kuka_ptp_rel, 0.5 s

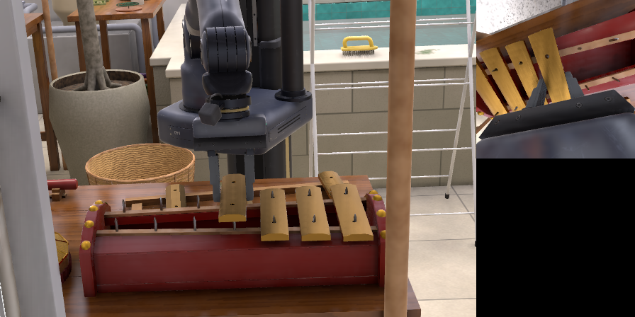R joints -33 58 50 -1 62 6, 600 345 127, 14 8 -99, 45 -89 -1, 40. Torso joints 472. Base. Camera 1581 895 585, -83 -45 -34, -47 88 -5

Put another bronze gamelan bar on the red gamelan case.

PTP_REL {A1 -0.03, A2 0.22, A3 0.35, A4 -0.01, A5 -0.57, A6 0.03}
GRIP(20.4)
